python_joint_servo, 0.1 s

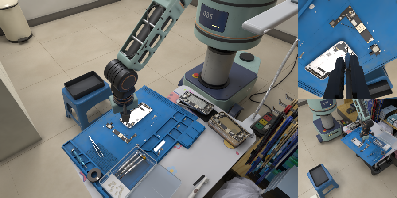R joints -17 91 -21 46 22 48 111, 710 83 479, -3 -10 -99, 95 -32 0, 10. Torso joints 19. Camera 945 521 1083, -44 -55 -71, -77 63 -1
arm.servo_j([-0.298, 1.589, -0.361, 0.809, 0.376, 0.841, 1.929])
arm.gripper.move(0.010)
torso.move(0.019)

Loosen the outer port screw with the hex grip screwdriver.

arm.servo_j([-0.292, 1.559, -0.312, 0.875, 0.311, 0.766, 1.665])
arm.gripper.move(0.000)
